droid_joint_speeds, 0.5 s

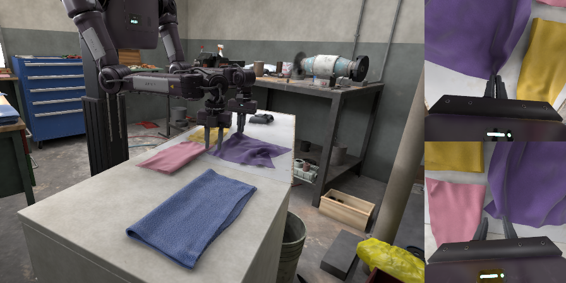R joints 19 -5 -7 75 -33 -95 -64, 529 -108 839, 0 0 -100, 97 25 0, 32. L joints 19 -4 -8 75 -18 -95 -56, 539 121 841, 0 0 -100, -99 -12 0, 3. Torso joints 816. Base. Camera 906 -868 1160, -42 84 -34, 89 46 4

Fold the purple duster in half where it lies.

[0.05, -0.01, -0.06, -0.06, 0.20, 0.01, 0.25, 0.71, 0.00, 0.00, 0.00, 0.00, 0.00, 0.00, 0.00, 0.96, 0.000, 0.000, 0.000, 0.000]
